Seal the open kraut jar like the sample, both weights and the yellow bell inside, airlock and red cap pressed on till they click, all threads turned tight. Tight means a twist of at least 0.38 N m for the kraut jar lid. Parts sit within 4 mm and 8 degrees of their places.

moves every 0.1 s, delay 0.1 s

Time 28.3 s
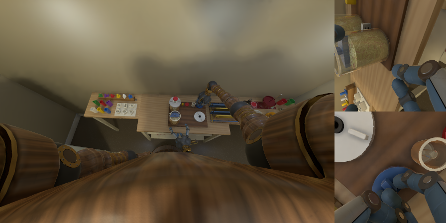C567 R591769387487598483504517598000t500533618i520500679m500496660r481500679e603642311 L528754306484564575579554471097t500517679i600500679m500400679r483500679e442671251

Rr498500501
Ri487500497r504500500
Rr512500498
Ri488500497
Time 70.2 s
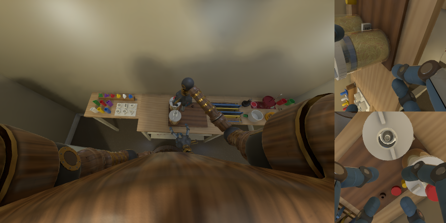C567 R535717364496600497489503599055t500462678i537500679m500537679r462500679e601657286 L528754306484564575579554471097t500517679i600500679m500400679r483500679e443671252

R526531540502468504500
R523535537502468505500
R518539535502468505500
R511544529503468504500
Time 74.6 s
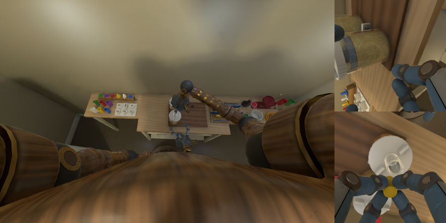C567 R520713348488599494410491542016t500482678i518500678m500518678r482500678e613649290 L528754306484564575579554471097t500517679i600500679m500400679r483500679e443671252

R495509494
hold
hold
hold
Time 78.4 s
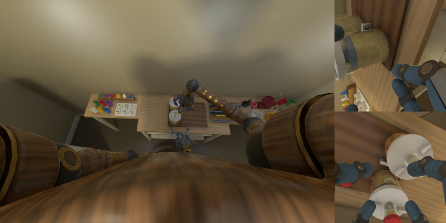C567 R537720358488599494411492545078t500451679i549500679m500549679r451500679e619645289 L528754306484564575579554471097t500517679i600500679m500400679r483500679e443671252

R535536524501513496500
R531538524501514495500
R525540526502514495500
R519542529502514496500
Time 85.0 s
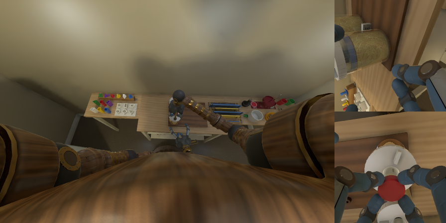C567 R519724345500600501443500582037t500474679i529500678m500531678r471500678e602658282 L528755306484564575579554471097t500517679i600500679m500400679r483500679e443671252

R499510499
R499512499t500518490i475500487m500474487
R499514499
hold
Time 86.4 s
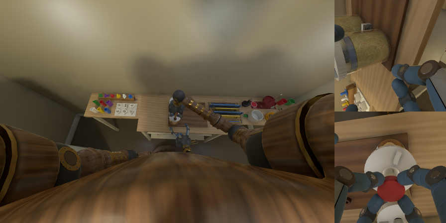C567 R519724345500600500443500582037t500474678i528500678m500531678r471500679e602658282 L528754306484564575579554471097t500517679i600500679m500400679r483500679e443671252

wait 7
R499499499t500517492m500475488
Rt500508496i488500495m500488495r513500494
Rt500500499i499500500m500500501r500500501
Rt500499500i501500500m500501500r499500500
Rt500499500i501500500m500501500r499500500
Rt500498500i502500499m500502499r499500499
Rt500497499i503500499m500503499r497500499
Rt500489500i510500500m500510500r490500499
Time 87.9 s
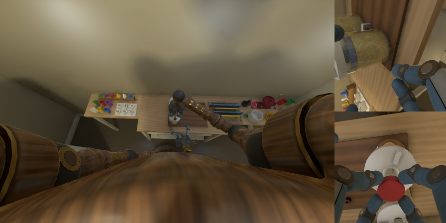C567 R519724345500600500443500582043t500471678i531500678m500534678r468500679e602658282 L528754306484564575579554471097t500517679i600500679m500400679r483500679e443671252

Rt500484501i515500501m500515501r486500500
Rt500486501i513500501r487500500
Rt500492500m500506500
Rm500501500
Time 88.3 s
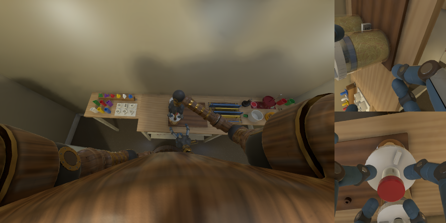C567 R519724345500600500443500582073t500455679i545500679m500548679r455500679e602658282 L528754306484564575579554471097t500517679i600500679m500400679r483500679e443671252

hold
R500491498i501500500
R501478497
R508471493
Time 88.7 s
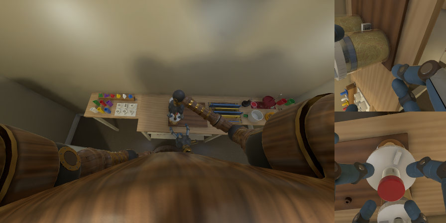C567 R520722345500600501443500582074t500453679i547500679m500548679r453500679e603658282 L528754306484564575579554471097t500517679i600500679m500400679r483500679e443671252

R519470488
R525475483
R525481481
R520487483
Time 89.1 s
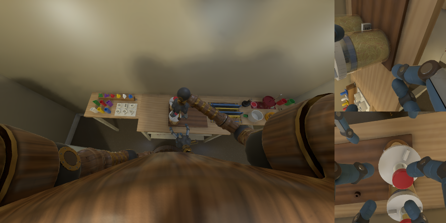C567 R528710339500600501443499582074t500453679i547500679m500548679r453500679e613654278 L528754306484564575579554471097t500517679i600500679m500400679r483500679e443671252

R515491485
R508494490
hold
R500499499
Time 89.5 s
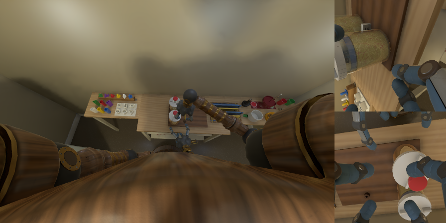C567 R533706335500600501443499582074t500453679i547500679m500548679r453500679e617652275 L528755306484564575579554471097t500517679i600500679m500400679r483500679e442671252

hold
hold
hold
hold
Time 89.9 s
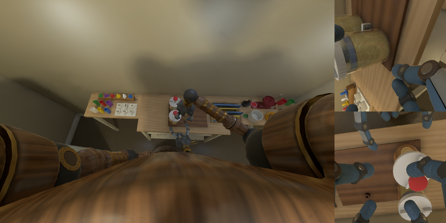C567 R534706335500600500443500582074t500453679i547500679m500548679r453500679e618651275 L528754306484564575579554471097t500517679i600500679m500400679r483500679e443671252

R499500499
R499500499
hold
hold
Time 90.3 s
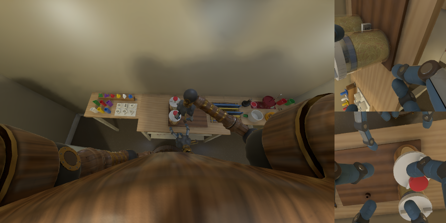C567 R534707335500600500443500582074t500453679i547500679m500548679r453500679e618651275 L528755306484564575579554471097t500517679i600500679m500400679r483500679e443671252

hold
hold
hold
hold
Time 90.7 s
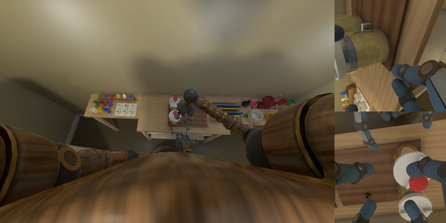C567 R534707335500600500443500582074t500453679i547500679m500548679r453500679e618651275 L528755306484564575579554471097t500517679i600500679m500400679r483500679e443671252

done
